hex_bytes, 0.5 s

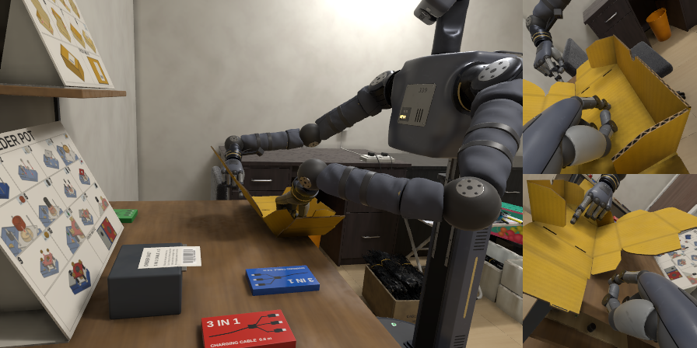R -69 343 1156, 3 96 -28, 7 -28 -96, 0, tips 33 78 95, 29 110 122, 5 40 64, -10 37 59, -22 38 55. L 109 350 884, -2 100 9, 28 9 -96, 0, tips 32 -78 95, 29 -112 121, 5 -40 64, -10 -37 59, -22 -38 55. Base. Camera 1133, 1 22 98, 100 -5 0

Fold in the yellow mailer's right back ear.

9F395385F8007DB88DFE9800800800800800800800800800800800800800800800800800800800800800FFF8008008007FF8237FF800800800800800800800800800800800800
